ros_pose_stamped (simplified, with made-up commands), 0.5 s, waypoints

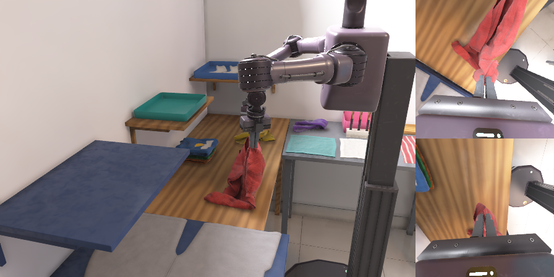R 430 -166 1005, 3 16 -99, -100 1 -3, 5. L 376 92 1054, 6 -8 -99, -85 -53 0, 3. Base. Camera 161 1365 1624, 28 -88 -39, -96 -29 -3
right_pose: {position: {x: 0.4299, y: -0.1656, z: 1.0047}, orientation: {x: -0.703, y: 0.706, z: 0.046, w: 0.065}}
right_gripper: {position: 0.0048}
left_pose: {position: {x: 0.3763, y: 0.0917, z: 1.0542}, orientation: {x: 0.873, y: -0.486, z: 0.045, w: 0.023}}
left_gripper: {position: 0.0030}
base: {forward: 0.0000, left: 0.0000, turn_left: 0.000}

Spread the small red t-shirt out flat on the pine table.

right_pose: {position: {x: 0.4079, y: -0.1590, z: 1.0614}, orientation: {x: -0.704, y: 0.706, z: 0.035, w: 0.066}}
right_gripper: {position: 0.0068}
left_pose: {position: {x: 0.3816, y: 0.1286, z: 1.1256}, orientation: {x: 0.805, y: -0.590, z: 0.055, w: 0.023}}
left_gripper: {position: 0.0046}
base: {forward: -0.0002, left: 0.0002, turn_left: 0.000}
